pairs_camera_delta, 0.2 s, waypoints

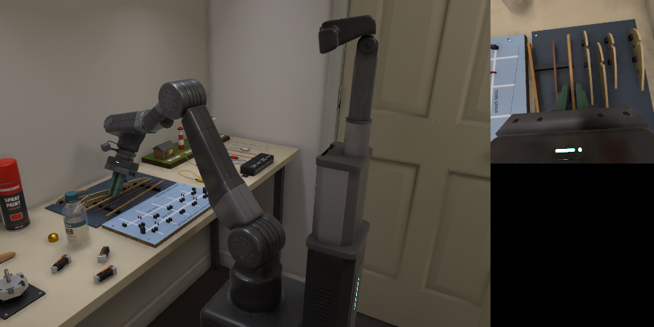R -452 103 1337, -26 96 -8, -86 -19 48, 13. Base. Camera 617, 1 -93 -37

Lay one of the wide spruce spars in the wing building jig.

position x=-1 y=+0 z=+0 grip=-13 | base forward=+0 left=+0 turn_left=+0.0
